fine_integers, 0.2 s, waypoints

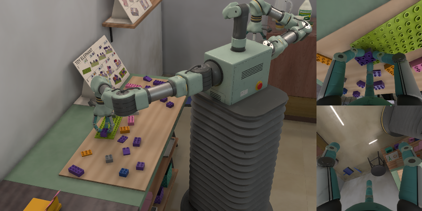R 261 -428 239, 0 0 -100, 37 93 0, 142, tips 0 -82 147, 71 41 147, -71 41 147. L 354 546 41, -6 6 -100, 67 -74 -9, 26, tips 0 18 143, 20 -9 145, -20 -9 145. Base. Camera -963 1225 1056, 68 -52 -52, -62 -78 -3
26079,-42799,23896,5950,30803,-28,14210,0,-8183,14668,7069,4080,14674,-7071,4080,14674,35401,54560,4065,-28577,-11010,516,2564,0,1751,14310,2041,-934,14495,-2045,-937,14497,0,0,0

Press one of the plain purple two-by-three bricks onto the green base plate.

26079,-42791,23900,5778,30838,79,14210,0,-8180,14669,7067,4080,14675,-7068,4079,14675,35467,54441,3735,-28575,-11013,514,1153,0,113,13412,-1252,306,12395,1290,351,12347,11,11,-4
